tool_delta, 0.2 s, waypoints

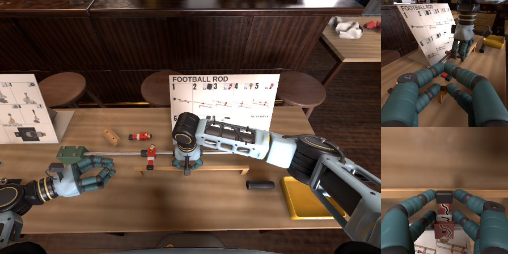R -10 608 270, 0 100 0, -100 0 -2, 25, tips 19 -20 131, 19 21 131, -19 20 131, -19 -21 131. L -248 506 210, 82 27 51, 53 0 -85, 0, tips 19 5 131, 19 -6 131, -19 -13 131, -19 10 131. Base. Head 0 54. Camera 690, 0 81 58, 100 0 0

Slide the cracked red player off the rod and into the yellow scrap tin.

R500500500500500500481t500504500i500493499m500494499r500504500 L500500500500500500500t500492497i500512495m500511496r500488495 B500500500 E500499
